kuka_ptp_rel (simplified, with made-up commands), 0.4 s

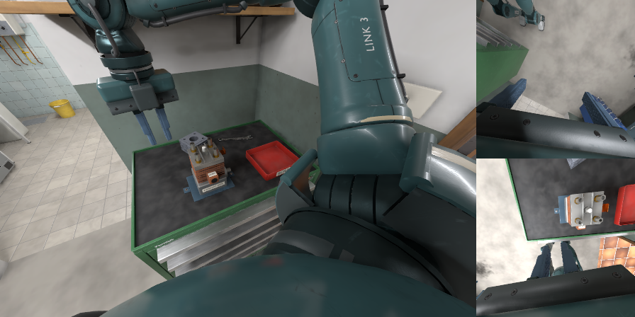R joints 142 32 -125 103 -49 82 66, 412 -149 269, -1 -1 -100, -21 -98 1, 22. L joints 1 116 14 106 119 -96 21, 351 416 274, 0 0 -100, 0 100 0, 110. Torso joints 488. Base. Head -46 42. Camera 88 -60 463, 52 -53 -67, -72 -70 0

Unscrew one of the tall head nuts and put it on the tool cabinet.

R: PTP_REL {A1 -1.51, A2 6.87, A3 -0.43, A4 3.25, A5 -4.83, A6 0.83, A7 45.21}
